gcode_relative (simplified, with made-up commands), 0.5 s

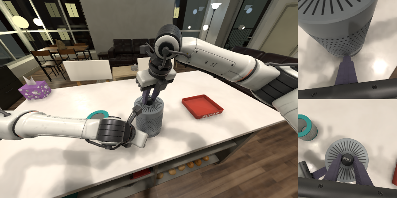R 506 -39 195, 33 14 -93, 40 -91 0, 35. L 431 4 33, 46 -28 -85, -53 -85 -1, 0. Base. Head -5 38. Camera 152 -7 475, 79 -7 -61, -9 -100 0

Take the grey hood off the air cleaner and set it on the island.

T1 G91 G1 X0.6 Y-0.3 Z14.5 A0.1 B0.2 C0.1 S0.0
T2 G91 G1 X0.0 Y0.0 Z0.0 A0.0 B0.0 C0.0 S0.4
